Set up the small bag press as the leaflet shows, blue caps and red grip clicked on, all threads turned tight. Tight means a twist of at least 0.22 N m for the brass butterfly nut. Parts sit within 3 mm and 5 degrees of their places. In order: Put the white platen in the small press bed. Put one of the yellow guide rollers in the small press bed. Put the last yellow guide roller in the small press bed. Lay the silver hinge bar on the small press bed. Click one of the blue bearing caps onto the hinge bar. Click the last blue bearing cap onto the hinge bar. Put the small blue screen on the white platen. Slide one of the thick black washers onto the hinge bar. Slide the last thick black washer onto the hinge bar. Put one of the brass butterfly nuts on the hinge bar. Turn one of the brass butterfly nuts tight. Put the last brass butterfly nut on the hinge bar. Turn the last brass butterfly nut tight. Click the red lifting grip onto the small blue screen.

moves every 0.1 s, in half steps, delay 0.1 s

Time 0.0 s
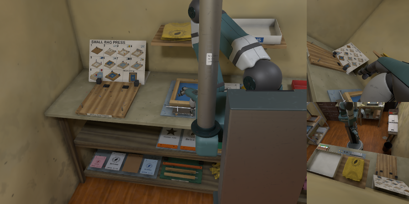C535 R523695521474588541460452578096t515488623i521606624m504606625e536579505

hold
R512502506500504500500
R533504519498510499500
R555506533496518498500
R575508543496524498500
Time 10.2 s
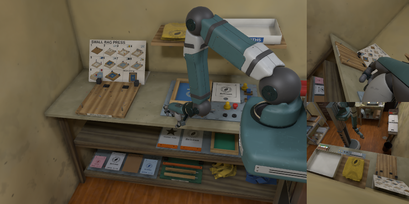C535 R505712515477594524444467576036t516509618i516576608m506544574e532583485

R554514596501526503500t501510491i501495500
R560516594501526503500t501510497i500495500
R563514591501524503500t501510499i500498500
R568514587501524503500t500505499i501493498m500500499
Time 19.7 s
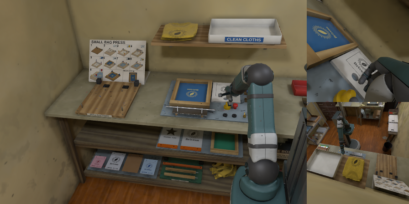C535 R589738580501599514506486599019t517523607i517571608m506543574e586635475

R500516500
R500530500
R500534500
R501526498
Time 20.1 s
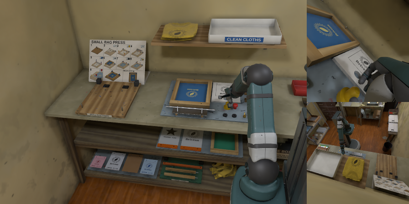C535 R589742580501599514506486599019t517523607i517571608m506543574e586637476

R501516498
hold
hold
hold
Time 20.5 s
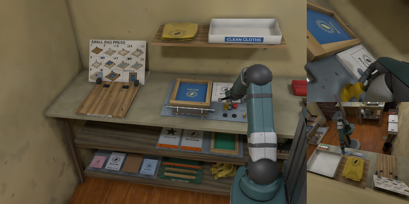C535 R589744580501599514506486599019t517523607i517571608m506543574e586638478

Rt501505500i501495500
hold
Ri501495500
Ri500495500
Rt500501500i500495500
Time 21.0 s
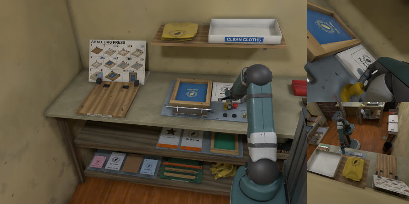C535 R589744580501599514506486599013t518527607i518566608m506543574e586638478

Rt499497500i500495500
Rt499496500i501495500
Rt500501499i501498499
Rt500505499i500498498m500500498
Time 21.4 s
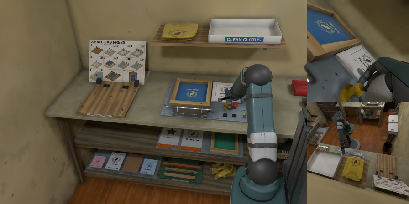C535 R589744580501599514506486599011t517526607i518561608m506543574e586638478

Rt501507498i501497497m500500497
R499496497m500500497
R497490492t500505498i501494498m500500497
R496488482t500505498m500500497
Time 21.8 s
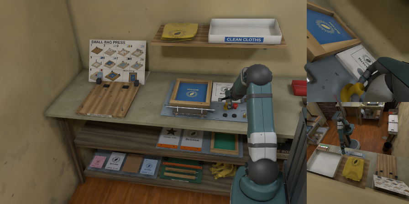C535 R589744580501599514506486599008t518529606i519561607m506543571e586638478

R493494474500498500500i501493498m500500497
R493502474i501493497m500500497
R496508482m500500497
R498510490t499505497m500500497
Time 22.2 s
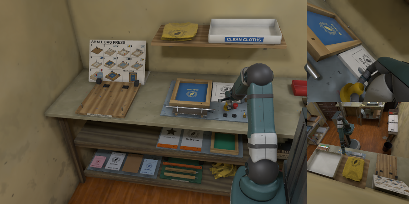C535 R588743575501599514506486599007t518530607i518561608m506544568e586635474

Rm500500497
hold
hold
Rt500502499i501497499
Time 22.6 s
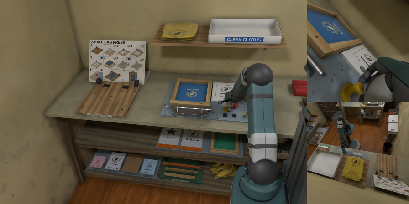C535 R587744574501599514506486599007t518530607i518561608m506544564e585635474

Rt501500500i500499500m500500501
Rt500498500i500502500
Rt499495501i499504499
Rt498491500i499509499m500500503
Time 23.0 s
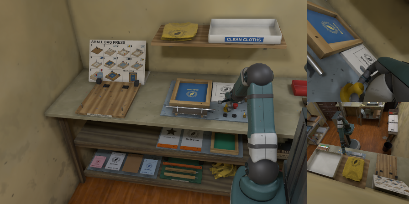C535 R587744574501599514506486599009t519529607i518563608m506544565e585635474

Ri499509500m500500506
Rt499497499i499505500m500500506
Rm500500506
R499490502
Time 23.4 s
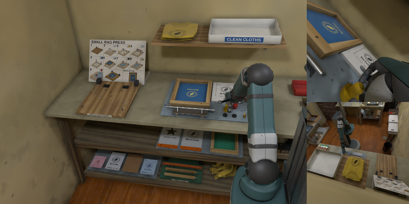C535 R587744574501599514506486599021t517522607i517571608m506543571e585635474

R500470504m500500503
R503464524497506505500
R508472554496512512500
R510488573494516515500
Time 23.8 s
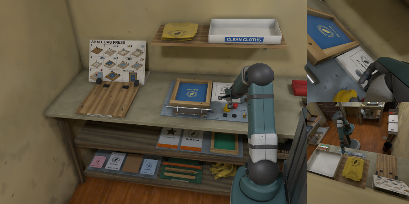C535 R588739577499599513509487599020t517522607i517571608m506543574e585634473

R510496573494518515500
R509498561498516512500
R507500547500512509500
R504500531499506506500
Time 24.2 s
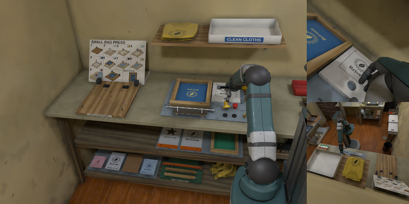C535 R589738591490599510521492597020t517522606i517571608m506543574e587641482

hold
hold
hold
hold
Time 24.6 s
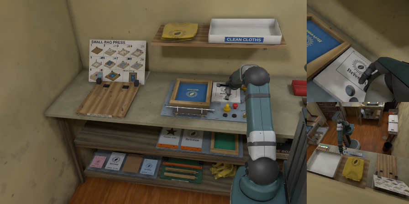C535 R589738594489599510523493597020t517522606i517571608m506543574e587644484

R500502500t501505500i501495500
R500504500502500501500
Ri501495500
R500504500t500502500
hold
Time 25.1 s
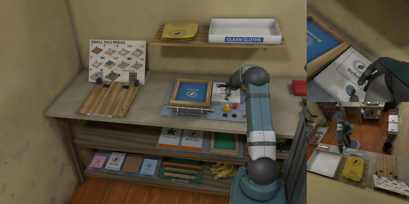C535 R589738594489599511523492597013t517527607i518567608m506543574e587644484

R502504501t500499500
Rt500500499i500497499m500500499
R501500498t500501500i500499500m500501500
Rt500502499i500498499m500500499
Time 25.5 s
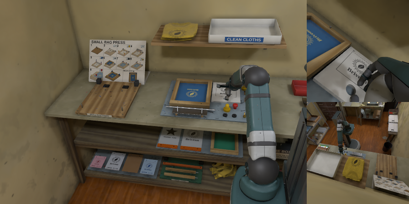C535 R590739595489599511523492597012t517527606i518565607m506543574e587644485

Rt500501500i500501500m500500501
R500504500
R500518500i500501501
R500534500
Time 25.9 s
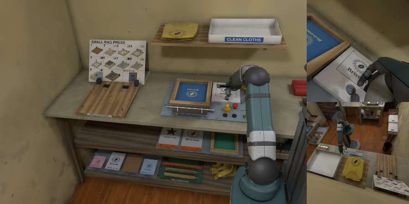C535 R590739594489599511523492597010t517529606i518565607m506543574e587644485

R500544500
R500544500500502500500
R500538500
R500526500
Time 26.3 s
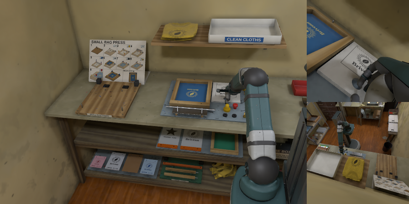C535 R590747594488599511524492597011t517529606i518565608m506543574e587647488

R500514500500500500500
hold
Ri499501500
Rt500500501
Rt500504501
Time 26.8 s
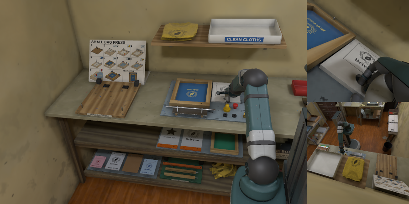C535 R590750594488599511524492597010t517529605i518565608m506543574e587649489

hold
Rt500504501
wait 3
Rt500499500i500498500
Rt500503499i501495498m500500498
Rt501507497i502492496m500500497
Rt501510497i502491496m500500497
Rm500500497
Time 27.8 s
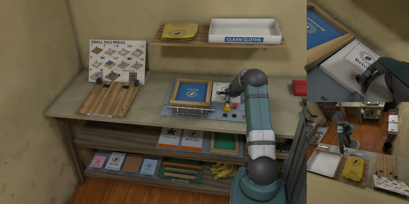C535 R590750594488599511524492597006t518532605i518563606m506543573e587649489

Rt501509497i501492497m500500497
R500502500m500500497
R500488500496500500500i501491496m500500497
R499472502493500501500m500500497
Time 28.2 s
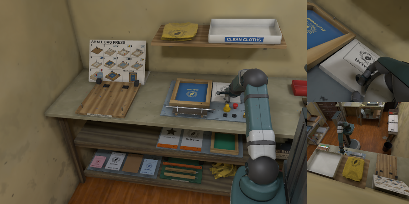C535 R590750594488599511524493597005t518534605i518563607m506543569e587649489

R499452502490500502500t501509496i502490496m500500497
R499448502490502502500
R494460503493506505500i502490495m500500497
R484476505497510510500
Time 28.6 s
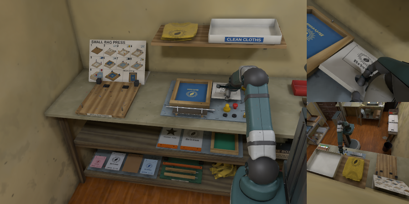C535 R589741594487599504525500597004t518534606i519562608m506544565e587647487

R479494505501512512500t500510495i501489494m500501498
R480504503503512511500
R487520500510508507500
R492530498514504503500
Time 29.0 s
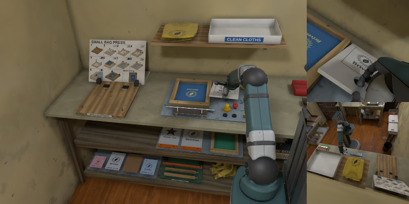C535 R585741595480598506533501594005t517533606i518562608m506544563e586646487

R496532498513502500500
R498524499509500500500
R501512498504500500500
R501504498503500499500
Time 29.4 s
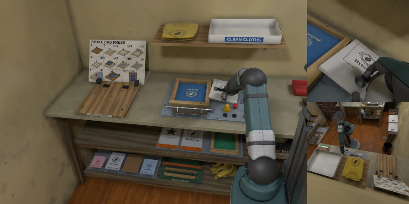C535 R585746595479597514534493594005t518533606i518562607m506544563e586647488

hold
hold
R500500500500500500500
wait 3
R500498500
hold
hold
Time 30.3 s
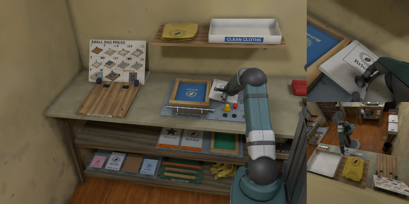C535 R585746595479597515534492594005t518533606i518562607m506544563e586647487

hold
Rt501511495i502490496
R500502500t501505498i501495498
Rt500499500i500501500
Rt500497500i500503500
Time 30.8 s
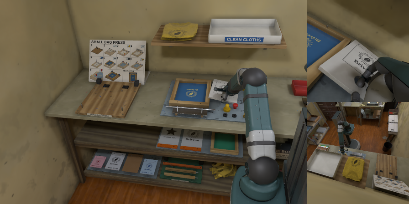C535 R585746595479597515534492594005t518533607i518562608m506544563e586647487

hold
hold
Rm500499503
Rt500499500m500500506
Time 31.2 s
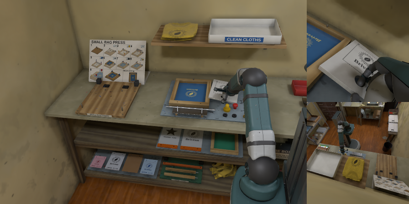C535 R585746595479597515534492594009t518530606i518565608m506544563e586647488

Rm500500506
Rm500500506
Rm500500505
Rm500500504
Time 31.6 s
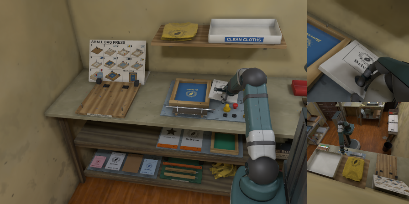C535 R585746595479597515534492594010t518530606i518565608m506544570e586647488

R500502500m500500503
R500508500503500499500
R500510500504500500500
R500508500504500500500i499500500
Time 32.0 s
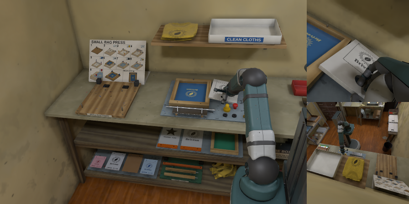C535 R585747595479596517533491594009t518530606i518564608m506544574e586647488

R499506502504500500500
R497508501504500500500
R498510499504500500500
R498510499
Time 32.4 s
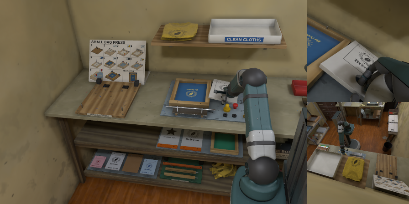C535 R585748596479596520533487593009t518530606i518564607m506544574e586647488

R497510501503500499500
R497510501504500500500
R497510501i499502501
hold
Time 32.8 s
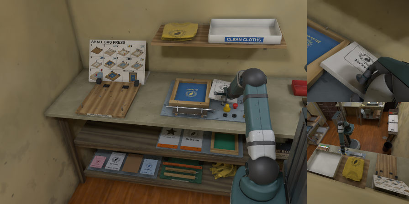C535 R585748596480595524533484593009t518530606i518564607m506544574e586647488

hold
Rt500505500
Ri500501501
hold
Rt500501500
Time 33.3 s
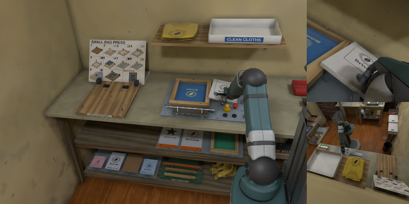C535 R585748596480595524533483593006t518533607i518564607m506544574e586647488

Rt501508495i502490496m500500498
Rt502518488i504481489m500500497
R496502503t503525483i505476483m500500497
R497488501500500500500i505477485m500500497
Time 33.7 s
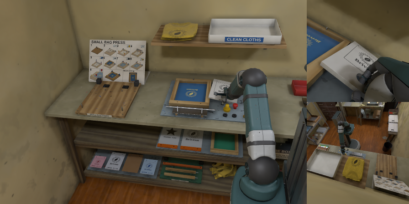C535 R585749596480595524533484593002t518535605i518562606m506544572e586648488

R497470501504500500500i505476485m500500497
R498446499507500499500m500500497
R498428499509500500500i506475483m500500497
R499422497512500499500t503521487i506474480m500500497
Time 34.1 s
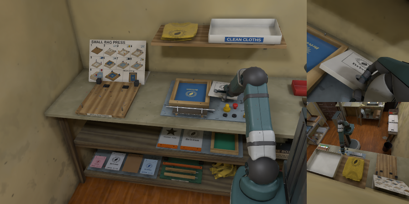C535 R584741596480594527533481592001t518538603i518563609m506544568e586645485

R499424493514500498500
R496428478513498497500t503519491i507472477m500500497
R493440461509496496500t502517493
R490460441505494494500
